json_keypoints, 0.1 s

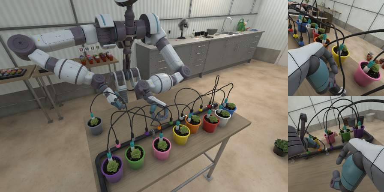R 445 -221 104, 23 67 -71, 94 -33 0, 10, tips 24 37 133, 26 80 135, 9 54 93. L 677 -95 80, 62 -37 -69, -50 -86 2, 0, tips 15 -53 132, 30 -56 127, 9 -54 93. Base. Camera 1145 -427 637, -75 37 -54, 46 89 -3
{"right": {"points": [416.8, -301.4, 188.8, 430.8, -216.5, 103.8, 459.3, -226.3, 104.0], "thumb": [24.3, 36.6, 133.2], "index": [26.0, 80.1, 135.1], "middle": [8.5, 54.2, 93.1]}, "left": {"points": [602.2, -50.2, 163.0, 671.6, -103.7, 80.3, 681.6, -86.4, 79.9], "thumb": [15.0, -52.9, 132.4], "index": [30.2, -56.1, 127.4], "middle": [8.8, -54.3, 92.9]}, "base": [0.0, 0.0, 0.000]}

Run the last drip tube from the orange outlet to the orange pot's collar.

{"right": {"points": [417.0, -301.3, 188.9, 431.1, -216.4, 104.0, 459.3, -226.1, 104.1], "thumb": [24.4, 35.9, 133.2], "index": [26.3, 79.5, 135.7], "middle": [8.5, 54.3, 92.6]}, "left": {"points": [602.0, -50.2, 163.2, 671.2, -103.8, 80.5, 681.5, -86.1, 80.2], "thumb": [21.2, -48.3, 133.1], "index": [31.2, -68.3, 135.3], "middle": [8.8, -54.3, 93.0]}, "base": [0.0, 0.1, 0.000]}
